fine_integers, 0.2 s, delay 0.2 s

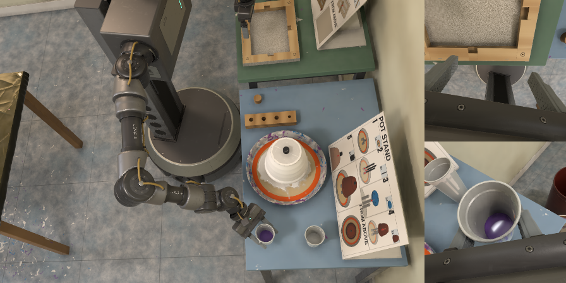R 558 -640 81, 73 -37 -58, -47 -88 -3, 54. L 361 139 214, 0 0 -100, 0 -100 0, 110. Camera 660 -912 1549, -23 37 -90, 97 21 -16
55779,-63956,8124,25461,-6526,13312,5361,36116,13928,21405,-31407,-14,1,11000

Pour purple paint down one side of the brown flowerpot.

54123,-56497,13495,27101,-7033,14164,4890,36116,13949,21402,-31412,-15,-6,11000
